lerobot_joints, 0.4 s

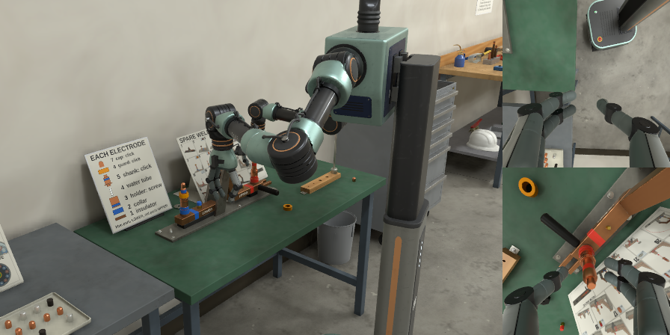R joints 24 7 72 3 -90 -32, 567 -303 159, 10 -6 -99, 87 50 6, 52, tips 0 -35 145, 12 34 147, -12 34 147. L joints -12 65 129 64 -96 21, 344 364 314, -1 -2 -100, -97 25 1, 29, tips 0 24 145, 12 -22 146, -12 -22 146. Torso joints 881. Base. Camera -341 1586 940, 41 -84 -36, -90 -44 -1
{"right_j1.pos": 23.6, "right_j2.pos": 6.7, "right_j3.pos": 72.0, "right_j4.pos": 3.1, "right_j5.pos": -90.0, "right_j6.pos": -31.9, "right_grip.pos": 41, "right_thumb_x.pos": 0.0, "right_thumb_y.pos": -34.8, "right_thumb_z.pos": 145.3, "right_index_x.pos": 11.5, "right_index_y.pos": 33.9, "right_index_z.pos": 146.6, "right_middle_x.pos": -11.5, "right_middle_y.pos": 34.4, "right_middle_z.pos": 146.8, "left_j1.pos": -11.9, "left_j2.pos": 64.7, "left_j3.pos": 129.4, "left_j4.pos": 64.2, "left_j5.pos": -95.9, "left_j6.pos": 20.8, "left_grip.pos": 23, "left_thumb_x.pos": 0.0, "left_thumb_y.pos": 23.9, "left_thumb_z.pos": 145.1, "left_index_x.pos": 11.5, "left_index_y.pos": -22.3, "left_index_z.pos": 146.5, "left_middle_x.pos": -11.5, "left_middle_y.pos": -22.3, "left_middle_z.pos": 146.3, "t1.pos": 880.5, "forward.pos": 0.0, "left.pos": 0.0, "turn_left.pos": 0.0}

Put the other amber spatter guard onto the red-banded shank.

{"right_j1.pos": 22.2, "right_j2.pos": 6.9, "right_j3.pos": 79.5, "right_j4.pos": 3.5, "right_j5.pos": -96.3, "right_j6.pos": -31.5, "right_grip.pos": 41, "right_thumb_x.pos": 0.0, "right_thumb_y.pos": -35.0, "right_thumb_z.pos": 145.3, "right_index_x.pos": 11.5, "right_index_y.pos": 33.8, "right_index_z.pos": 146.7, "right_middle_x.pos": -11.5, "right_middle_y.pos": 34.0, "right_middle_z.pos": 146.8, "left_j1.pos": -12.0, "left_j2.pos": 65.0, "left_j3.pos": 129.4, "left_j4.pos": 64.3, "left_j5.pos": -95.7, "left_j6.pos": 20.9, "left_grip.pos": 23, "left_thumb_x.pos": 0.0, "left_thumb_y.pos": 24.2, "left_thumb_z.pos": 145.3, "left_index_x.pos": 11.5, "left_index_y.pos": -22.8, "left_index_z.pos": 146.3, "left_middle_x.pos": -11.5, "left_middle_y.pos": -22.4, "left_middle_z.pos": 146.2, "t1.pos": 880.5, "forward.pos": 0.1, "left.pos": 0.1, "turn_left.pos": 0.0}
